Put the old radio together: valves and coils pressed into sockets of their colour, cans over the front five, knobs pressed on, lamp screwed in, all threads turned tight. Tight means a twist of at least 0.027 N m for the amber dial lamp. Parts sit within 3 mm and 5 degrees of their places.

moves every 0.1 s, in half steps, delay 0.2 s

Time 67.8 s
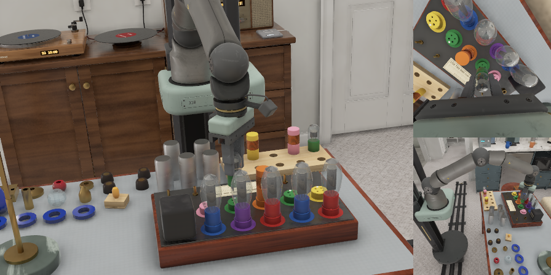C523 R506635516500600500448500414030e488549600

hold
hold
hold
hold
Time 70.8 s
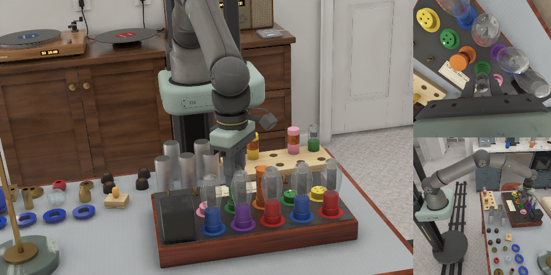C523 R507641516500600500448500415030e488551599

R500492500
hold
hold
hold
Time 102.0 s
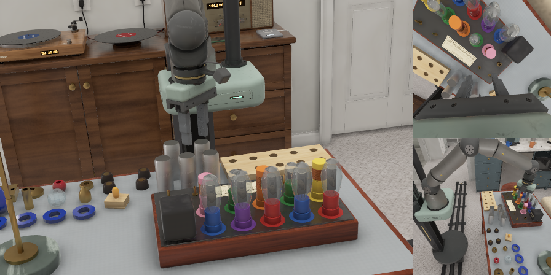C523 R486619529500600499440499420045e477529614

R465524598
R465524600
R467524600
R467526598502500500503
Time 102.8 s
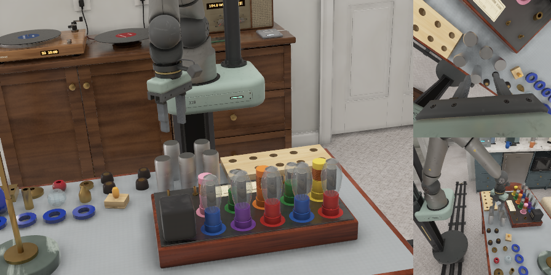C523 R471630572500600500441500419052e471510639

R495538510
R500520504
R500508500
hold
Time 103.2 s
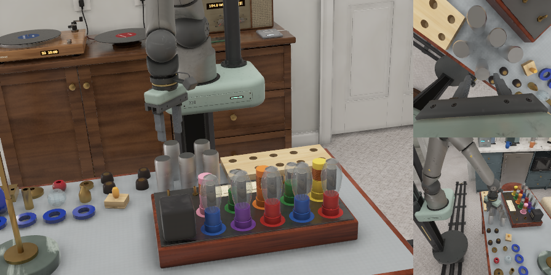C523 R468640580500600500441500419052e469511638

R500500500
hold
hold
hold
R500524498
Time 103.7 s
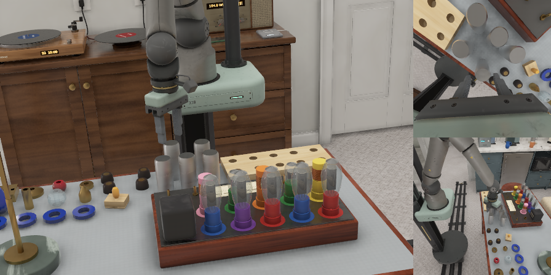C523 R468641580500600500441500419052e469511637

R500548498
R502552498
R502540500
R500522500
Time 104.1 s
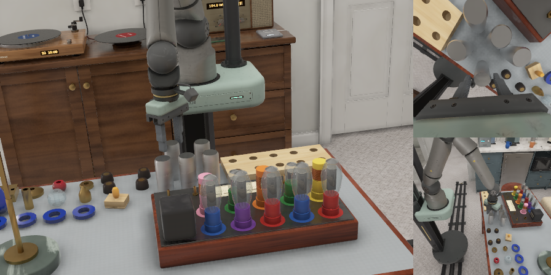C523 R468647580500600500441500419052e469514633

hold
hold
R500500500500500500496
hold
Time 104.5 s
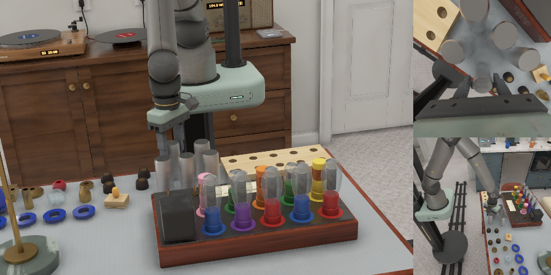C523 R468651580500600500441500419052e468517629

R500500500500500500496
hold
R500500500500500500496
hold
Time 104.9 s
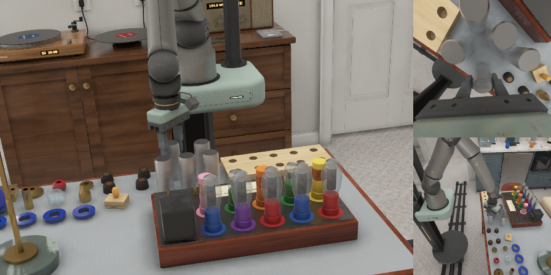C523 R468652580500600500441500419044e468517629

R500500500500500500496
hold
R500500500500500500496
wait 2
R500474500
R500444500
R504420496
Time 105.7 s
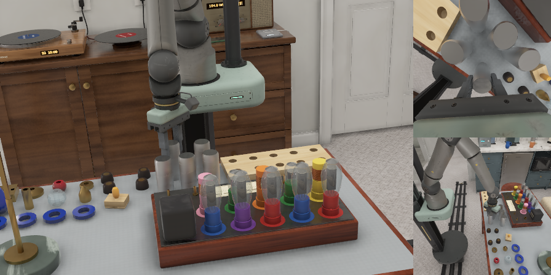C523 R468651580500600500441500419040e468517629

R509408491
R518406479
R528412468
R542426451
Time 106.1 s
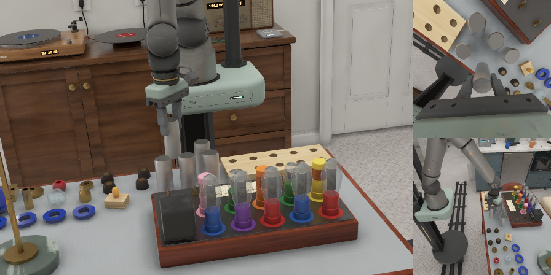C523 R469633578500600500441500419040e470509640

R553442440
R559458432
R563470429
R566476427
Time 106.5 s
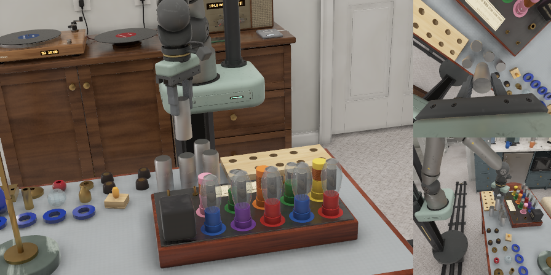C523 R479618567500600500441500419040e474508643

R566478425
R566478425
R566480427
R564480427
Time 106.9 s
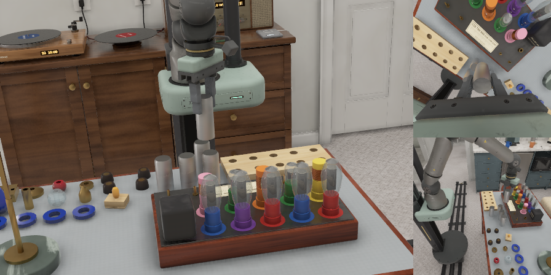C523 R493612551500600500441500419040e478513632

R564478425
R564478425
R566482427
R563494429
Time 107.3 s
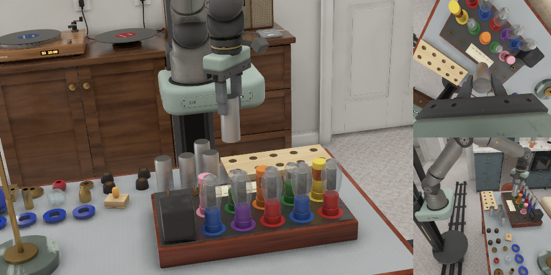C523 R508607534500600500441500419040e484523620

R557510434
R537528457
R518538479
R505530492
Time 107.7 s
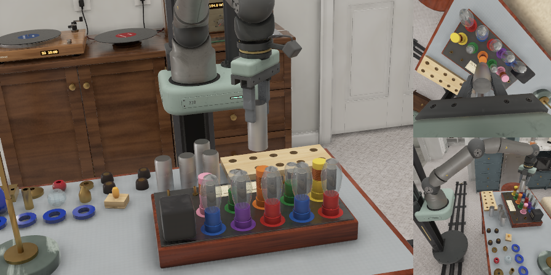C523 R521607520500600501441500419040e493539607

R500518498
hold
hold
R500500500
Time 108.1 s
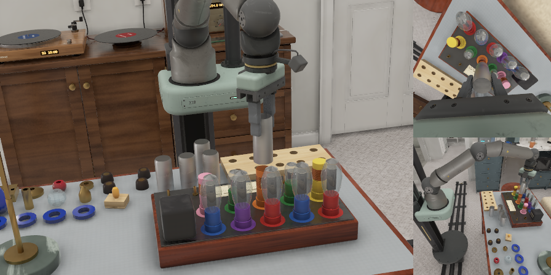C523 R522613518500600500441500419040e495544604

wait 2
R500522500
R500544500
R500558500
R500560500
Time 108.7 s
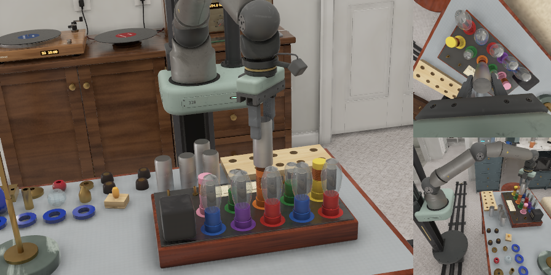C523 R522616518500600500441500419040e495544604

R500560500
R500560500
R500548500
R500538500
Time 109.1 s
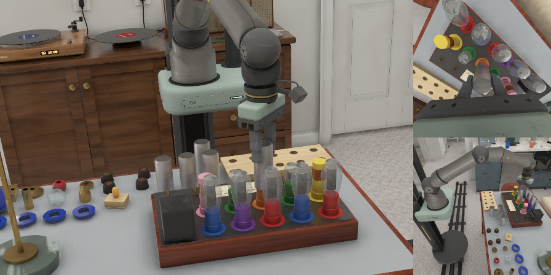C523 R522630518500600500441500419040e495547602

R500532500
R500526500
R500514500
hold
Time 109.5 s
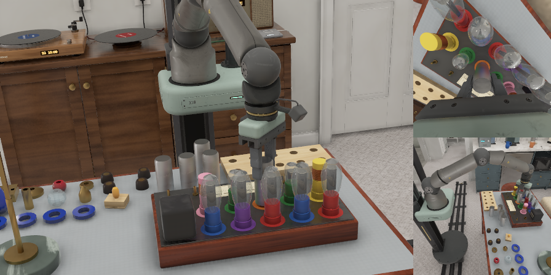C523 R522638518500600500441500419040e495551600

R500502500
hold
R500502500500500500512
hold
hold
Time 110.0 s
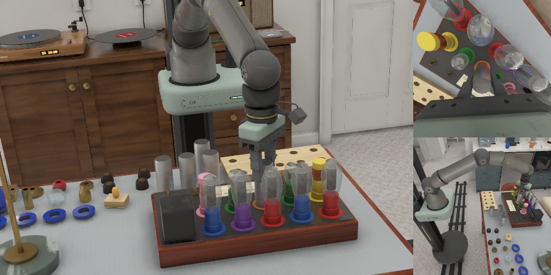C523 R522639518500600500441500419040e495551600

hold
R500500500
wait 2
R500474500
R496444504
R483424517
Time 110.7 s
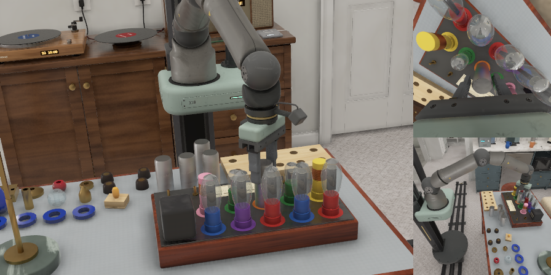C523 R522639518500600500441500419052e495551599

R465426534
R446448550502496500500
R433478563502494500500
R425498571500494500500
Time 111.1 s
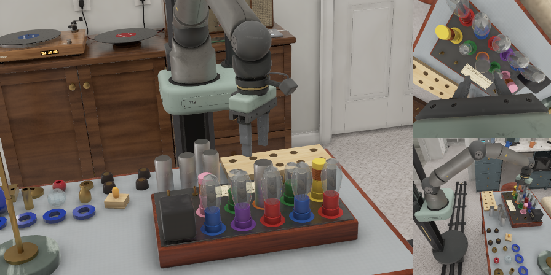C523 R517624523500600500441500419052e492541605

R424504573
R425508571500496500500
R425510571502494500500
R427510571502494500500
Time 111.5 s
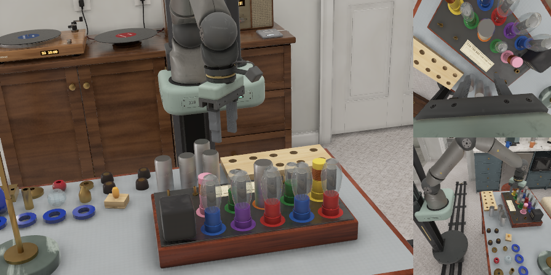C523 R500623539500600500445500417052e483526617

R429518569500496500500
R437538560500496500500
R448558548
R470560528
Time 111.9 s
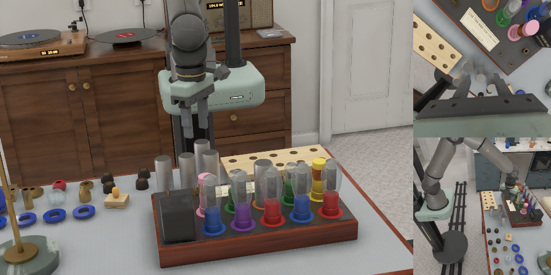C523 R484627554500600499448500415052e475517627

R487552513
R496536504
R498520500
R500508500
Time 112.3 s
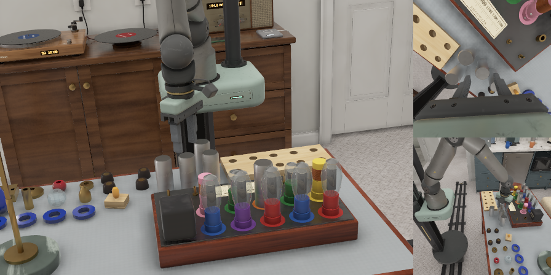C523 R479639560500600500449500414052e471518626

hold
hold
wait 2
R502522498
R502544498
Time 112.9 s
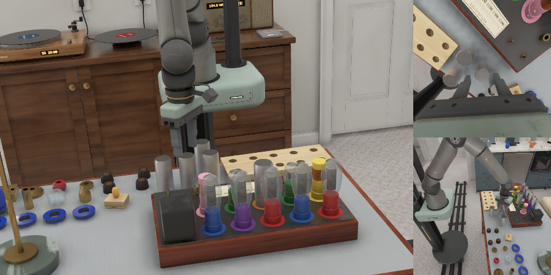C523 R478641560500600500449500414052e471519625

R500550498
R500542500
R500526500
hold
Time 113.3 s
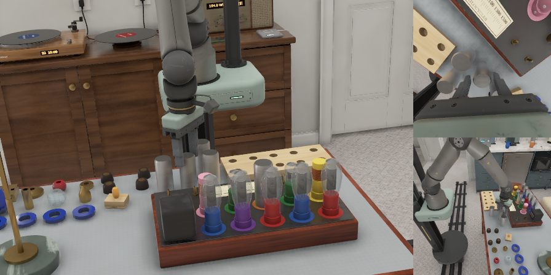C523 R479648559500600500449500414052e471523620

hold
R500500500500500500496
hold
R500500500500500500496
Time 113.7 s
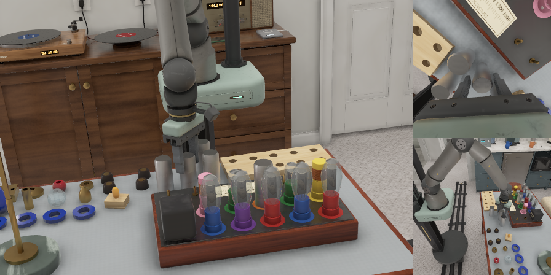C523 R479652559500600500448500414052e471525618

hold
R500500500500500500496
hold
R500500500500500500496
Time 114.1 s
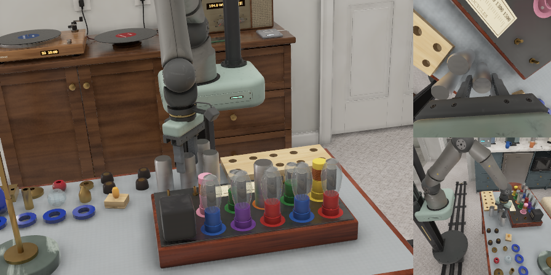C523 R479652559500600500448500414045e471525618

hold
R500500500500500500496
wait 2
R502474498
R505448492
R514430479
R525424462
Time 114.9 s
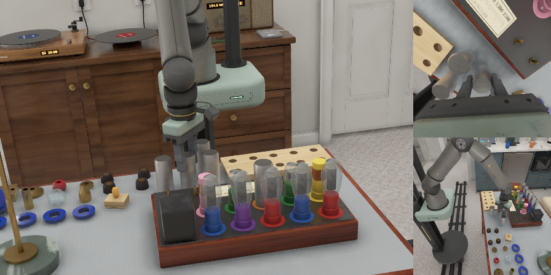C523 R479650559500600500448500414042e471524620

R536428447
R541436439
R543442435
R543442433
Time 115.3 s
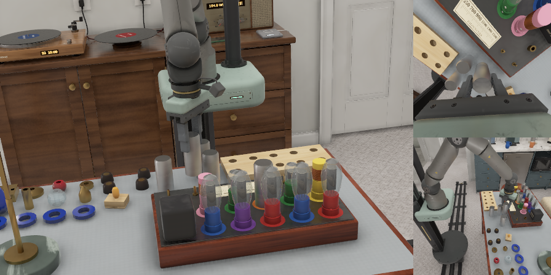C523 R484634551500600500448500414042e474520623

R543444433
R543444433
R543442433
R543444433
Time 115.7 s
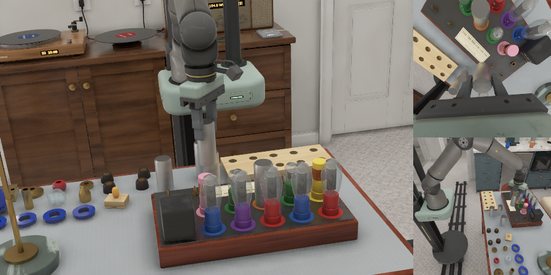C523 R493621537500600500449500414042e478525618

R543456433
R539472437
R527504456
R514530479
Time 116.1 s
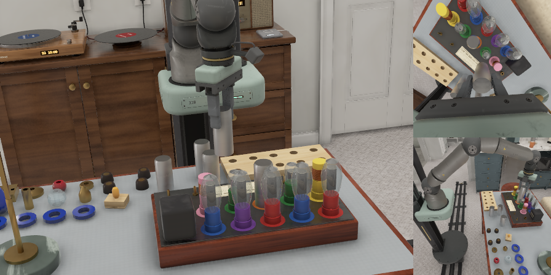C523 R503609522500600500449501414042e484534609

R503528492
R500516498
R500506500
R500502500
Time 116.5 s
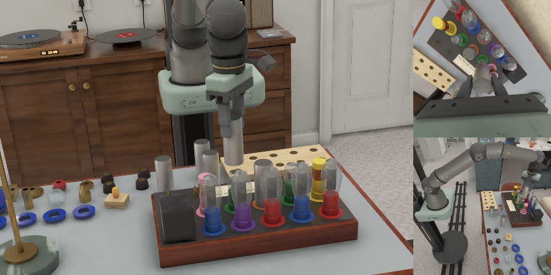C523 R507612516500600500449500414042e487543603

hold
hold
hold
R500522500
R500544500
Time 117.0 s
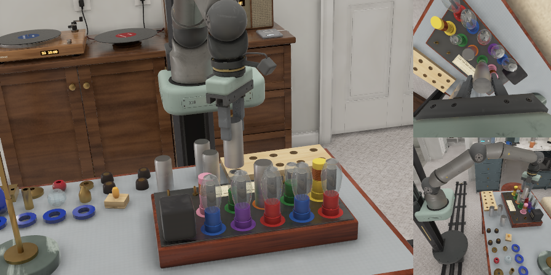C523 R507613516500600500449500414042e487543603

R500558500
R500560500
R498562500
R498558500
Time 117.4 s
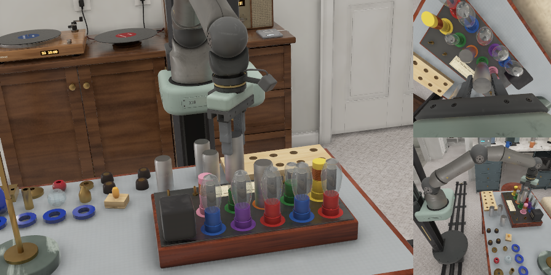C523 R507623516500600500449500414042e487544602

R500548500
R500538500
R500532500
R500528500
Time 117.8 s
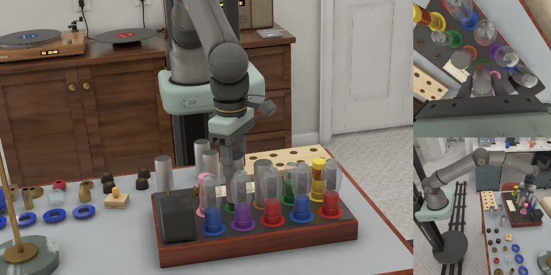C523 R507635516500600500448500414042e487548600

R500516500
hold
hold
R500502500500500500510
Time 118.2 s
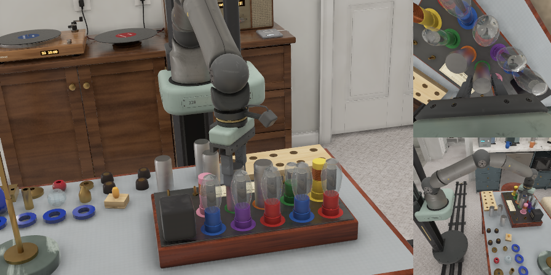C523 R507639516500600500448500414042e487550599

hold
hold
hold
hold
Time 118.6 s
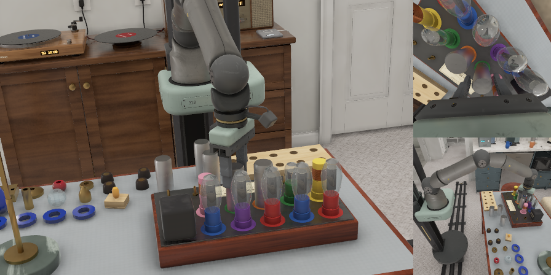C523 R507640516500600500448500414052e487550599

hold
R500472500
R498444502
R487422513
R474420526
R455438545
